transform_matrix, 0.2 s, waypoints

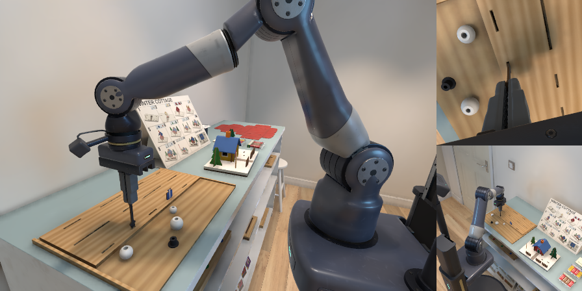R 541 170 96, 0 0 -100, 99 -13 0, 2. Base. Camera 244 523 356, 25 -92 -30, -96 -27 3
matrix: 0.126 0.992 0.003 0.541 0.992 -0.126 -0.002 0.170 -0.002 0.003 -1.000 0.096; gripper: 0.002
base: 0.000 0.000 0.000

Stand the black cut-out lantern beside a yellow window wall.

matrix: 0.126 0.992 0.003 0.541 0.992 -0.126 -0.002 0.170 -0.001 0.003 -1.000 0.102; gripper: 0.000
